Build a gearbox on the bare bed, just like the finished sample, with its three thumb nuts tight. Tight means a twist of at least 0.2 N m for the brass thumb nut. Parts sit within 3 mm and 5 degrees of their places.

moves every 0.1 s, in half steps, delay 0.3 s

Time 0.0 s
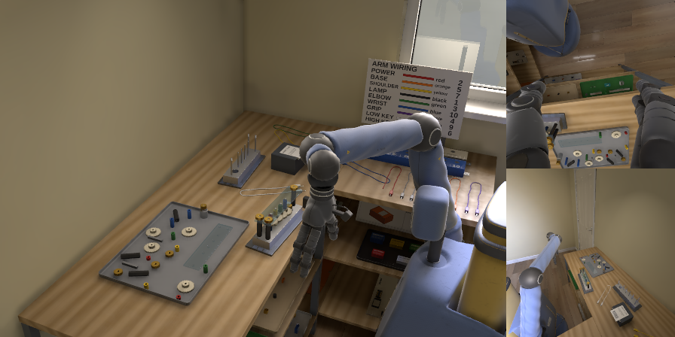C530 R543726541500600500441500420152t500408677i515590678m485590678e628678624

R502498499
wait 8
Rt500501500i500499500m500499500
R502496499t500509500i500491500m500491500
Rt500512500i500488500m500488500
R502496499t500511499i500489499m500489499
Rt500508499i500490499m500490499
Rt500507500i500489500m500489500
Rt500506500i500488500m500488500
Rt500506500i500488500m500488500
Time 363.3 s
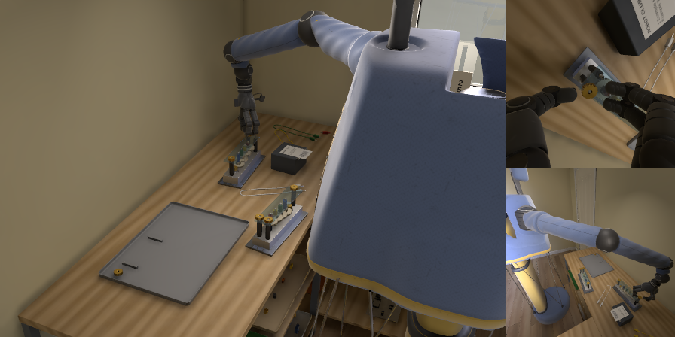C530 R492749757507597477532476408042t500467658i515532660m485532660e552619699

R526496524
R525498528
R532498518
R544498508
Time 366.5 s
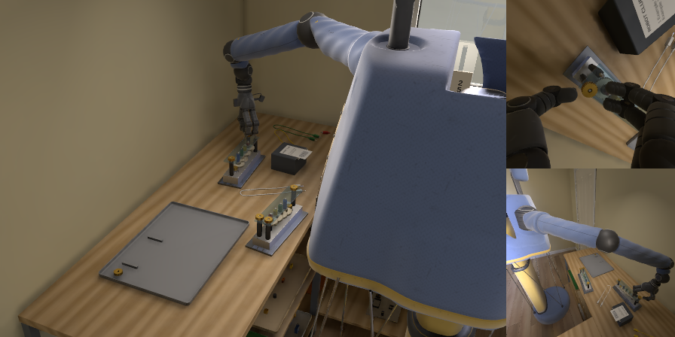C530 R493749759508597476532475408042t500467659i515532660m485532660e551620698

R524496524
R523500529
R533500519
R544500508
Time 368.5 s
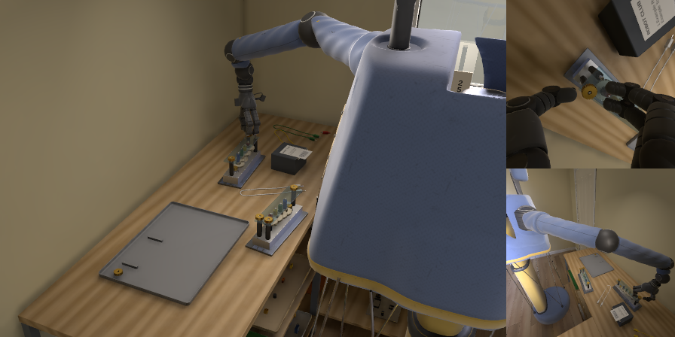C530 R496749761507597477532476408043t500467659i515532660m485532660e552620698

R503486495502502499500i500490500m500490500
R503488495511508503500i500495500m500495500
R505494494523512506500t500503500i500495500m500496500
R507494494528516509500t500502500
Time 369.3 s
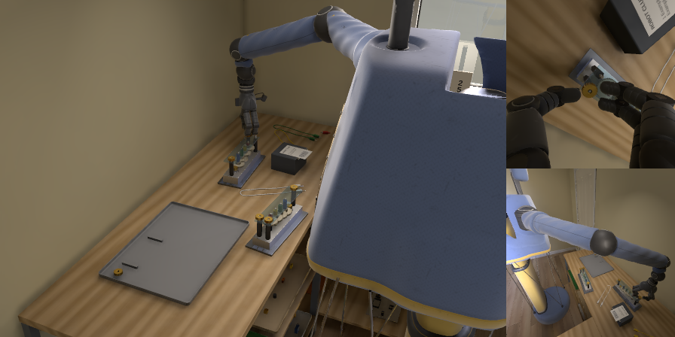C530 R496748761503600492523491403026t500474659i515522660m485523660e573616702

R499508498t500500499m500499499
Rt500501500i500501500m500501500
hold
hold
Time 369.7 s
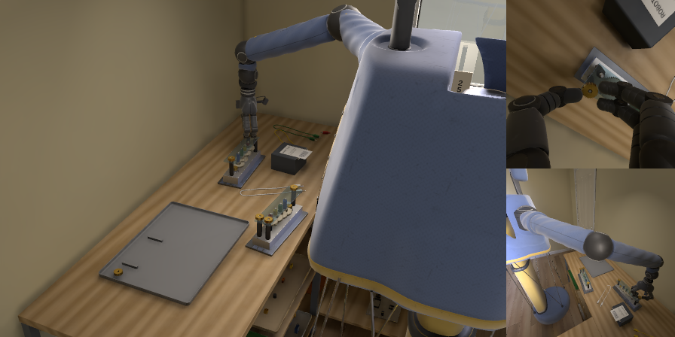C530 R496750761500600500519500402022t500476658i515521660m485521660e577616703

hold
hold
hold
hold
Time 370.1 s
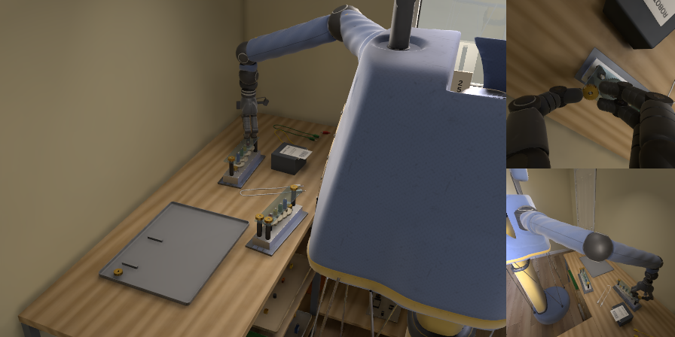C530 R496750761500600500519500402022t500477658i515522660m485522660e577616703

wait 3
Rt500505500i500495500m500495500
R499496498
Rt500499500e480500497
R501496498t500498500i500495500m500495500
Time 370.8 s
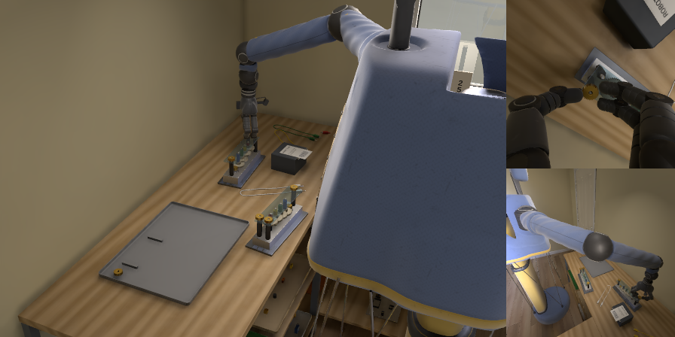C530 R496750761500600500519500402021t500477658i515521660m485521660e577616703

Ri500499500m500495500
Ri500500499
R501496498m500495500
Rm500495500
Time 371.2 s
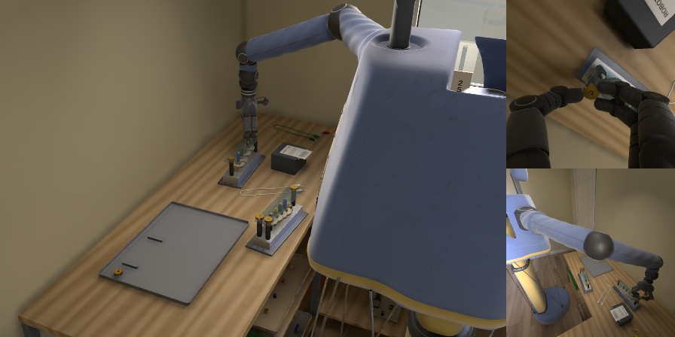C530 R495750761500600500519500402016t500477659i515518661m485515660e576615703

Rt500506497i500495498m500497498
Rt500512494i500490496m500493495
Rt500516492i500486494m500490493
Rt500514494i500487494m500491495
Rt500511495i500488495m500492496
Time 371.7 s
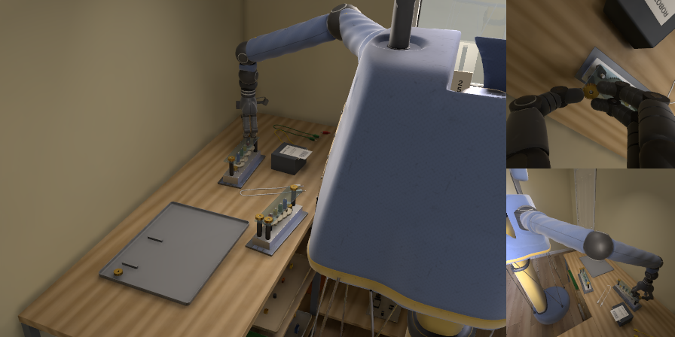C530 R495750761500600500519500402013t500479658i515518660m485511660e576615703

Rt500512494i500486494m500491495
Rt500514493i500485493m500490494
Rt500514492i500485492m500489493
R503498497500510500500
R503498497500532500500
R503498497500548500500m500489494
R503498497500554500500
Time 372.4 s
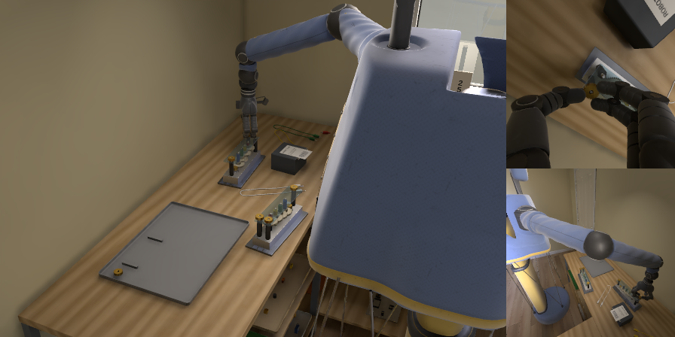C530 R495750761500600500516500401012t500480658i515518661m485511660e576615703

R503498495500556500500
R503498495501556502500
R505498494499556502500
R505498494498556501500
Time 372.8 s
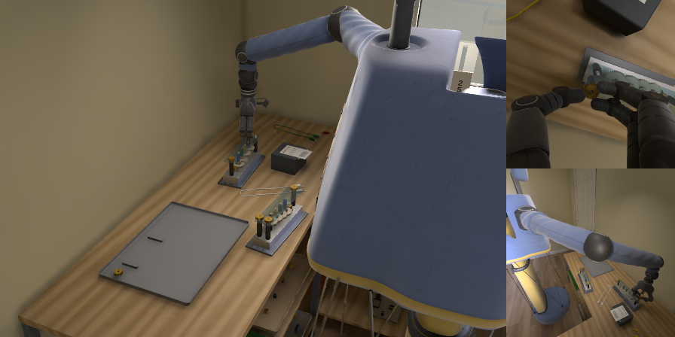C530 R495750761500600500480500402012t500480658i515518661m485511660e577617703

R505498494500556500500e487510500
R502498493500556500500
R502498493500556500500
R504498493500556500500
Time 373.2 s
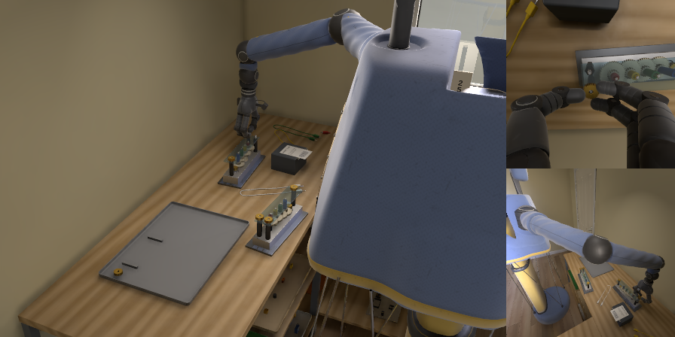C530 R496750762500600500443500418012t500480658i515518661m485511660e578619703

R504498493498556501500
R502498491498556501500
R502498491500556500500
R502498491500556500500
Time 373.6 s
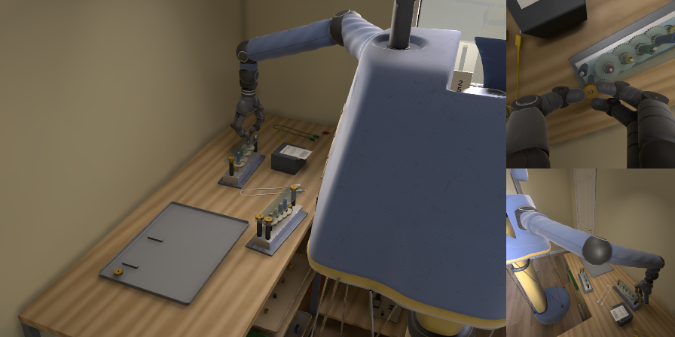C530 R496750762500600500418500442012t500480658i515518661m485511660e579620703

R502498491500548500500
hold
hold
hold
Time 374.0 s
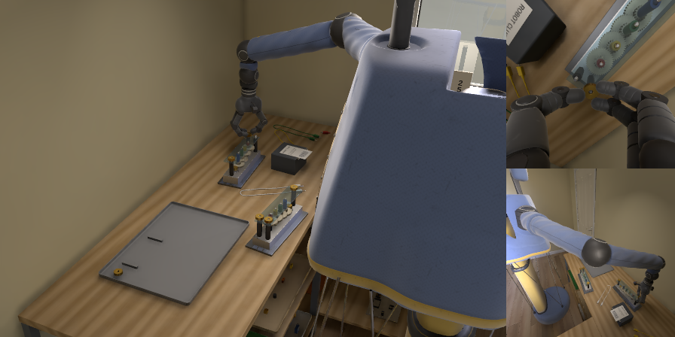C530 R496750762500600500402500481012t500480658i515517661m485512660e579622702

R501496498500500500500
hold
hold
hold
R501496496t500510495i500490494m500492495
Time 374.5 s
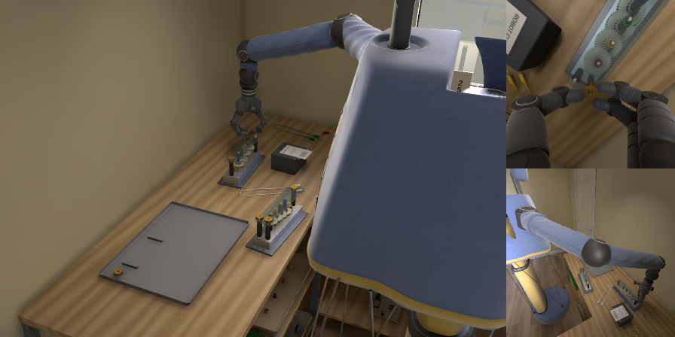C530 R496750762500600500402500482012t500480658i515517661m485512660e579623702

R500498494501504502500t500502499i500498499m500498499
R500500492t500499500i500501500m500501500
Rt500497500i500503500m500503500
Rt500496500i500504500m500504500
Rt500494501i500506500m500508500
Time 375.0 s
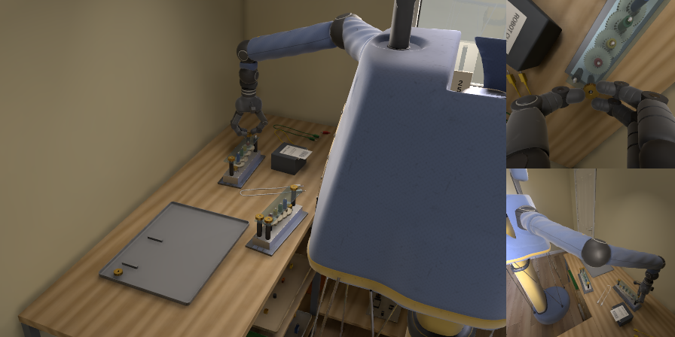C530 R496750762500600501401500484012t500480658i515517661m485512661e580623702

Rt500489502i500508500m500515500
Rt500493501
Rt500498500m500507500
Ri500502499
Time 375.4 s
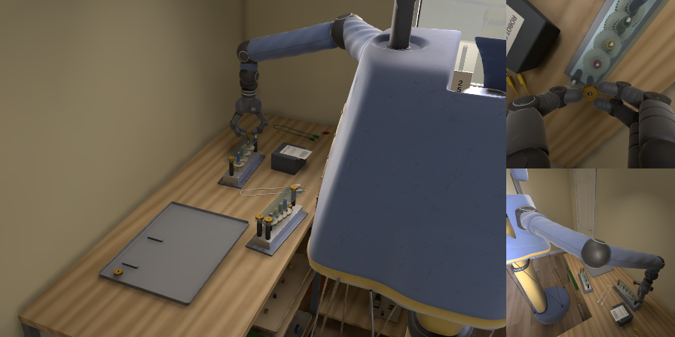C530 R496750761500600500401500484023t500475658i515522661m485518660e580623702

hold
hold
hold
hold
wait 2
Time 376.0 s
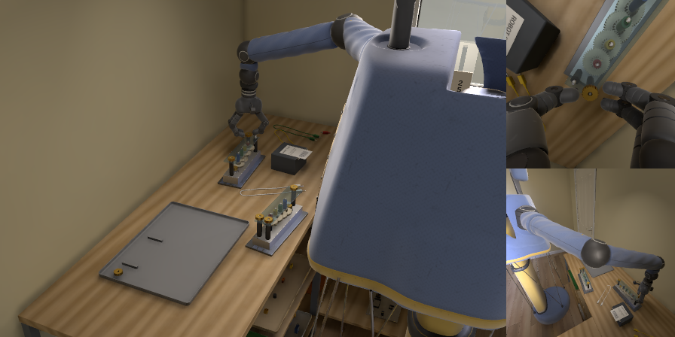C530 R496750761500600500401500484034t500471659i515528660m485528660e580623702

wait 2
R501490496
R501474496
R499460490
R490460474
R477468451500496500500
R459478418499482498500
R445486393499466498500
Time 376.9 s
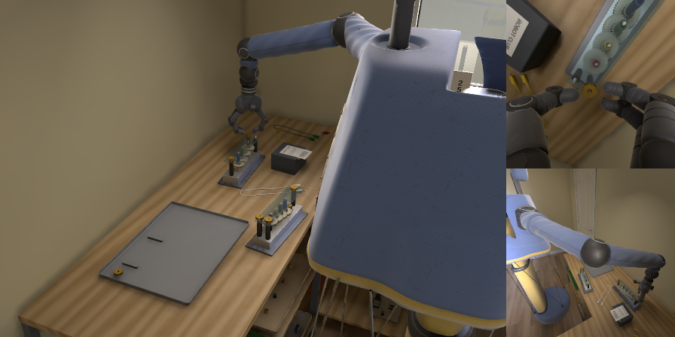C530 R495745760499600501401499484034t500471659i515528660m485528660e582621703

R436494375498456501500e473500500
R437500373498450501500e466498498
R437502371500444500500e453502497
R436502369500440500500e449504496
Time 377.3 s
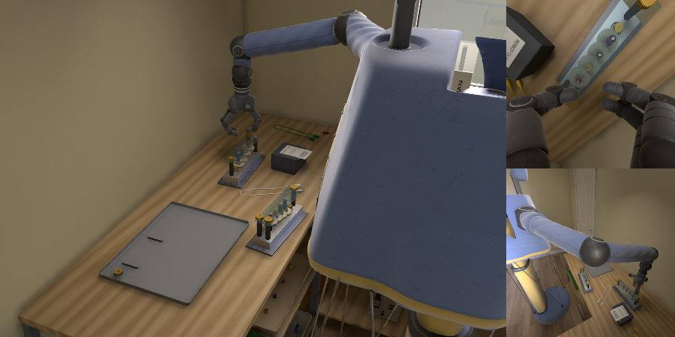C530 R487742745500600501404500472034t500471659i515528660m485528660e582620703

R436504369498436501500e440510495
R432498370498432501500e435510492
R435498371500430500500e430506489
R436502369500430500500e423504487
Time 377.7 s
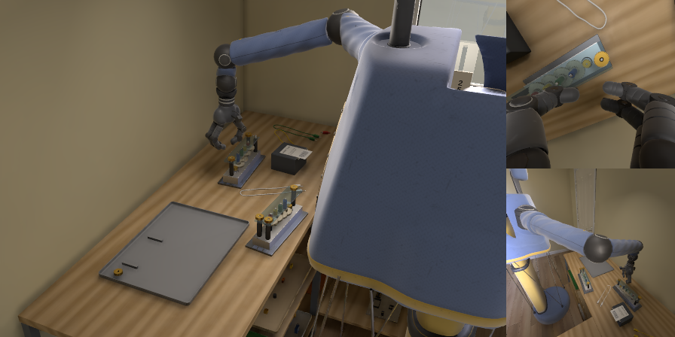C530 R474743719500600501422500437034t500471659i515528660m485528660e575619702

R436500369498428501500
R434500369498426501500
R435502371500426500500
R435502371500426500500e404502470
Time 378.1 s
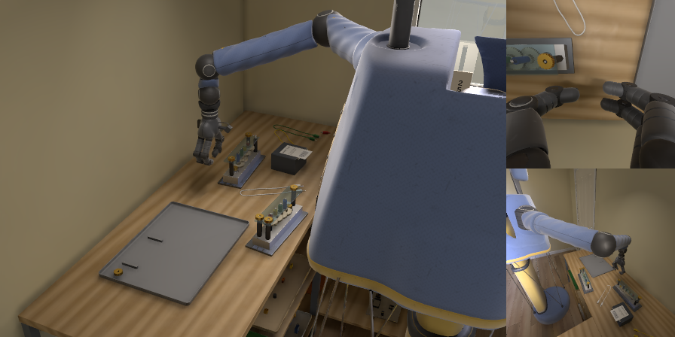C530 R460743692500600501463501407034t500471659i515528660m485528660e561620700

R436502369500424500500e400498465
R435500371500424500500e398500459
R437502371500426500500e397504453
R435500371500428500500e397504447
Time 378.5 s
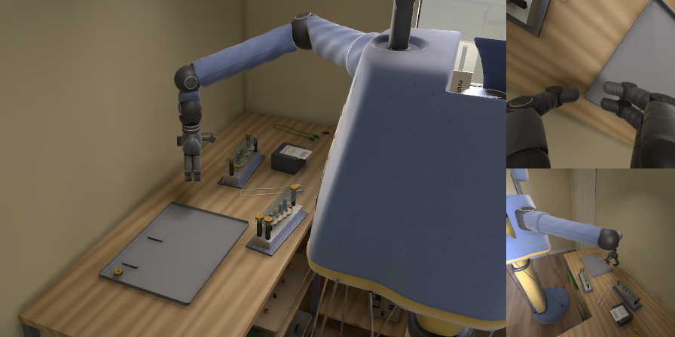C530 R444744662500600500523500403034t500471659i515528660m485528660e537620693

R435500371500430500500e395502441
R435500371500432500500e395500435
R437502371500436500500e400502431
R437500371500438500500e403502425
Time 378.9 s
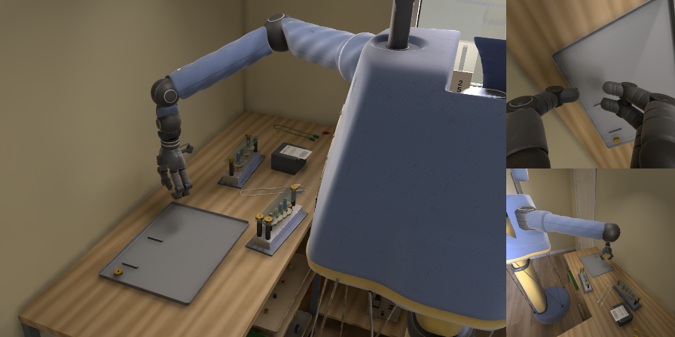C530 R432745638500600500566500425034t500471659i515528660m485528660e520620686

R437502371501440502500e405502420
R435502371501444502500e407502413
R437510371500450500500e409512404
R438518376500458500500e414514400
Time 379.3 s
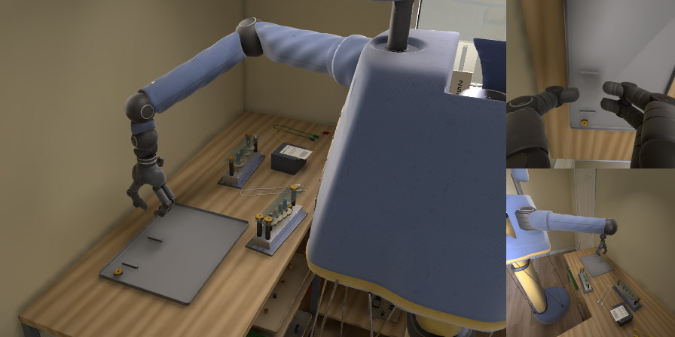C530 R416746608500600500595500469034t500471659i515528660m485528660e492619666

R447538391501472502500
R459554416499484502500
R477568451
R490574480
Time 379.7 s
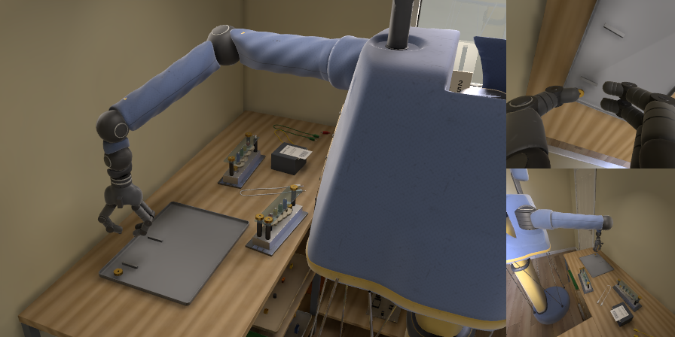C530 R404749585501600500600499501034t500471659i515528660m485528660e478620650

R501564496
R502544499
R502522499
hold
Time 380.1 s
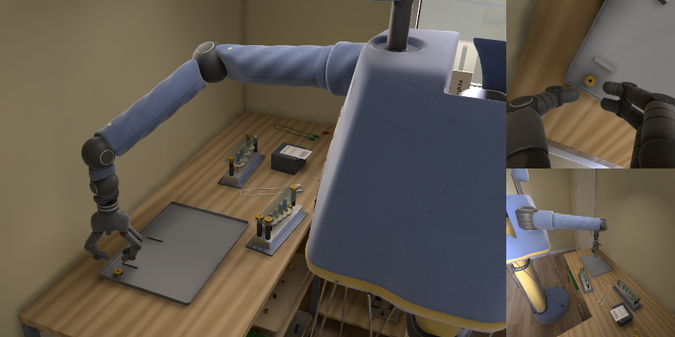C530 R397765573501600500600499508034t500471659i515528660m485528660e470632637

R501500498
hold
hold
hold
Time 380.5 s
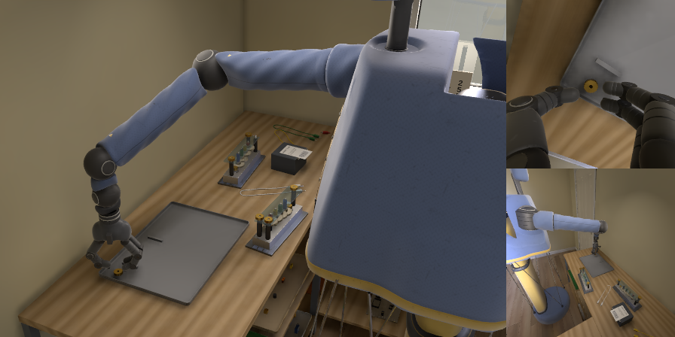C530 R397769573500600500600500508034t500471659i515528660m485528660e470634637

hold
hold
R502498499
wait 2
R501498498
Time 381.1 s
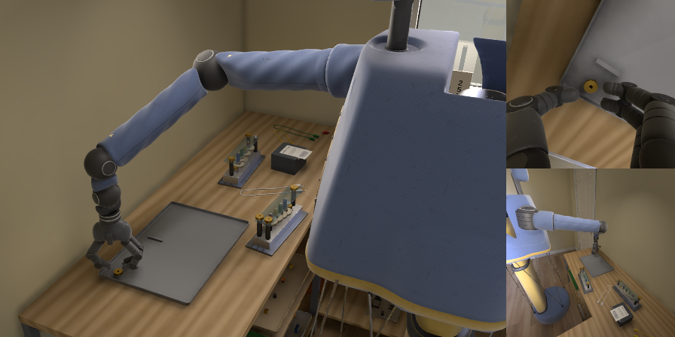C530 R397770573500600500600500508034t500471659i515528660m485528660e470634637

hold
Rt500502500i500499500m500498500
R499506498t500502499m500498499
R499518496t500501500m500499500
R499524496t500502499i500499500m500498499
R499522496t500505498i500496499m500495499
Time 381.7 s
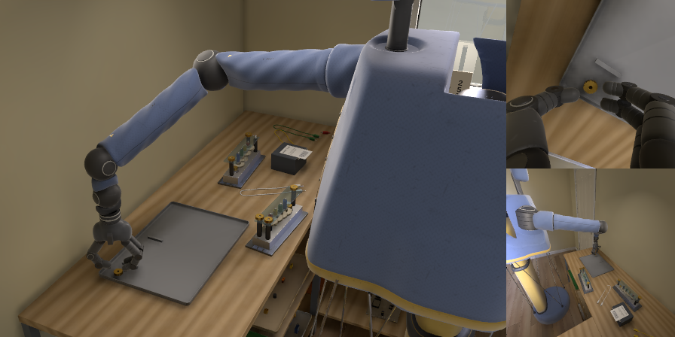C530 R397770574500600500600500508032t500472659i515527660m485527660e470635637

R499512498t500509496i500493497m500492497
R502504499t500499500i500500501m500500501
R502500499t500497502i500501501
Rm500504502
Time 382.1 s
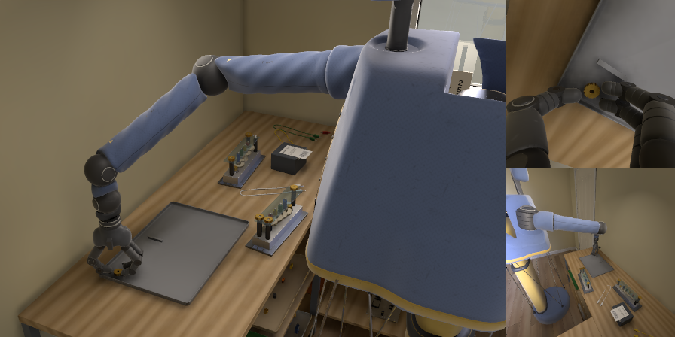C530 R397775573500600499600500508023t500477657i515524659m485522659e470638635

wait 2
Rt500503500i500499500m500498500
Rt500507500i500495500m500495500
Rt500506500m500495500
Ri500495500m500495500
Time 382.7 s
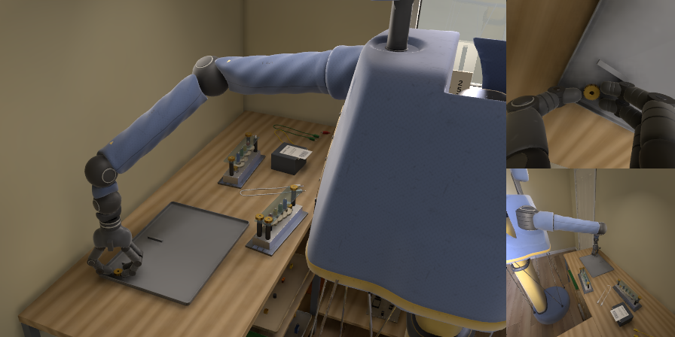C530 R397775573500600500600500508027t500475659i515524660m485524660e470638635

Rt500502500i500495500m500495500
Rt500497500i500501500m500495500
Ri500501500m500495500
Rm500495500
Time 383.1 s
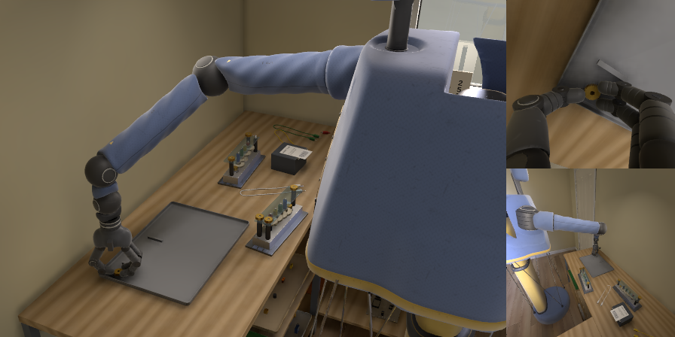C530 R397775573500600500600500508016t500480659i515520660m485518660e470638635

Rt500499500m500495500
Rm500495500
Rm500495500
Rt500503499i500499499m500499499
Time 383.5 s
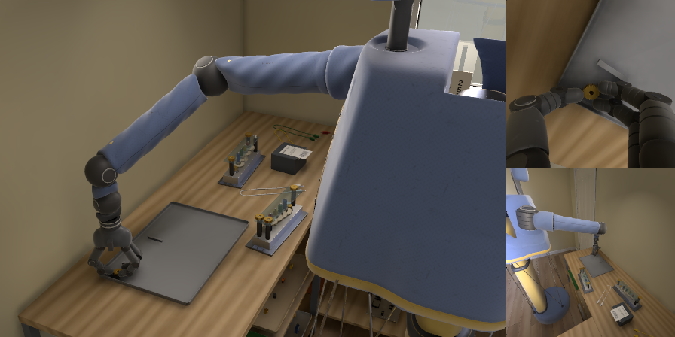C530 R397775573500600500600500508017t500477659i515520660m485513660e470638635

Rt500504499i500498500
hold
Ri500498500m500499499
Rt500502499i500498499m500498499
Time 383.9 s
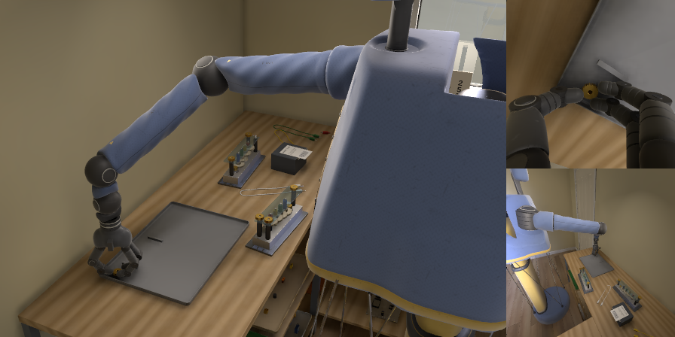C530 R397775573500600500600500508014t500478658i515520660m485510660e470638635

Rt500503499m500497499
Ri500497499
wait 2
R501476498
R501450498
R501422498t500503499i500496498m500498499e497450511
R504406501
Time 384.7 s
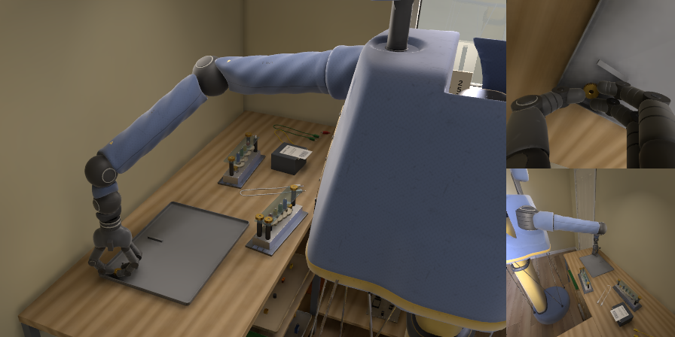C530 R397775573500600500600500508012t500480658i515519660m485510660e470638635

R511408517t500504499i500495498
R524424539
R542442573501508498500i500494497m500498499
R559456599499518498500t500505497
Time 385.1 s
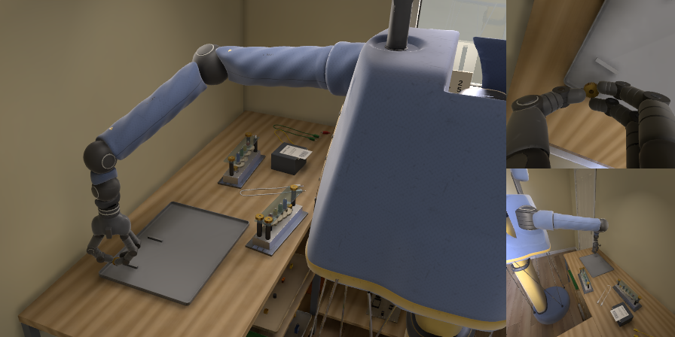C530 R397761574499600500600501508010t500481658i515519660m485508659e471628639

R568472616499526498500i500493497
R571484619499530498500m500498500e588490593
R571490619499534498500e590494586
R569492619500536500500t500504498i500494497m500500501e593496581
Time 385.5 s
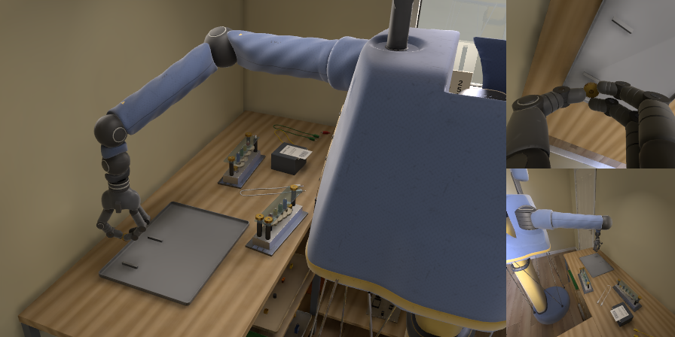C530 R407748591499600500600501499009t500481659i515519660m485507659e485620659

R569492619502538499500
R571494619501540498500
R569492619499542498500
R569494621500542500500e606498560
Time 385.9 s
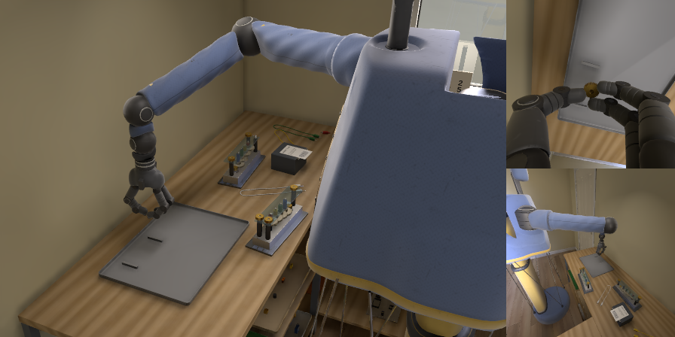C530 R420746613499600500597501478009t500481659i515519660m485506659e500618673

R571494621500544500500e599496552
R571492619499546498500e599498546
R571492619499546498500e597500540
R569492619502546499500e598496536
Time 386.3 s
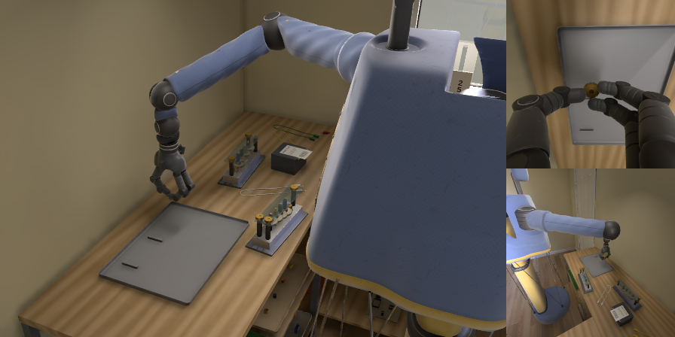C530 R435746639499600500586501450009t500481659i515519660m485507659e522618687

R571494619502546499500e595500530
R571492621502546499500i500493497e595504526
R569490621500546500500e590500521
R571494619500544500500e584500517
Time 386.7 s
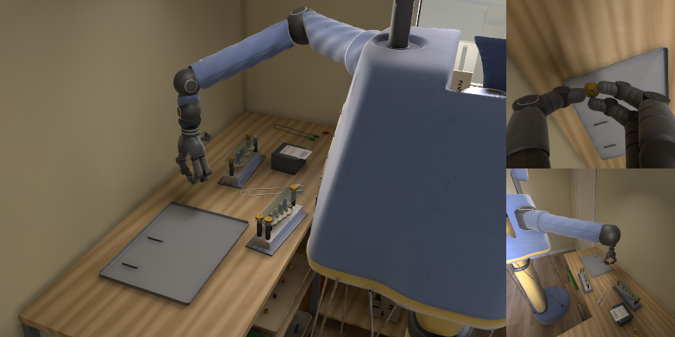C530 R451745668500600500561500421009t500481659i515519660m485507659e549617698

R568492617502544499500e572498512
R568492617502542499500e567500509
R569492619500542500500e561498507
R571494621500540500500
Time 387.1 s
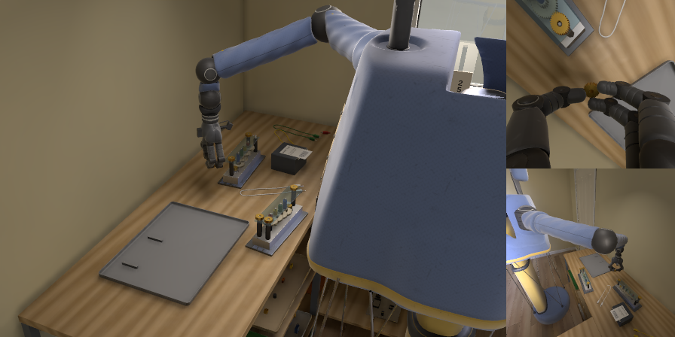C530 R466744694500600499532500405009t500481659i515519661m485506659e568616702

R571490621502538499500
R573492618502536499500
R570492617502534499500i500493496
R568492617502532499500m500501501
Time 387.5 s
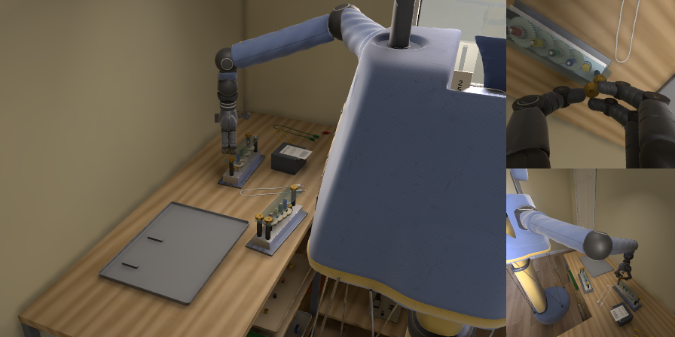C530 R480743720500600499503499400009t500481659i515519661m485506659e581615703

R564498610502526499500e508502500
R558504598502518499500e499502498
R539510568502510499500
R524514539
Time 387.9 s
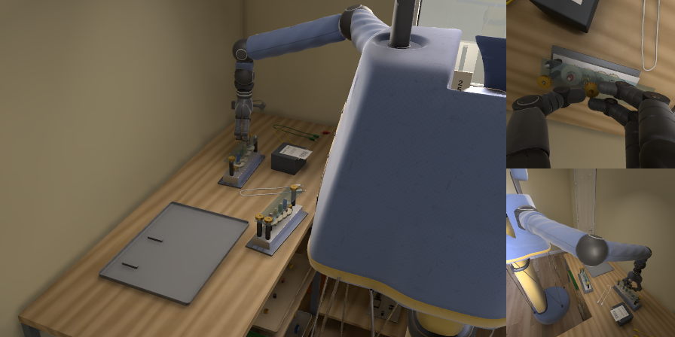C530 R493742742500600499481499402009t500481659i515519660m485506659e587616703

R510510514t500505498i500492496
R505502503
Rt500504498i500493496
hold
